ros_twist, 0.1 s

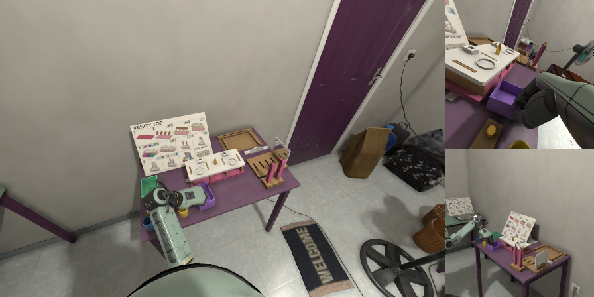R 547 -87 51, 20 -11 -97, -5 -99 10, 0, tips 19 47 148, 31 62 150, 7 63 150, -14 51 67. Base. Head -23 43. Camera 106 -33 805, 67 -29 -69, -40 -92 0

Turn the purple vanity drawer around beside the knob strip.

twist: {linear: {x: 0.002, y: -0.005, z: -0.012}, angular: {x: -0.11, y: -0.05, z: -0.19}}
gripper: {position: 0.000}
thumb: {thumb_x: 0.000, thumb_y: 0.000, thumb_z: 0.000}
index: {index_x: 0.000, index_y: 0.000, index_z: 0.000}
middle: {middle_x: 0.000, middle_y: 0.000, middle_z: 0.000}
ring: {ring_x: 0.000, ring_y: 0.000, ring_z: 0.000}
cmd_vel: {linear: {x: 0.000, y: 0.000}, angular: {z: 0.00}}
head: {pan: 0.00, tilt: 0.00}
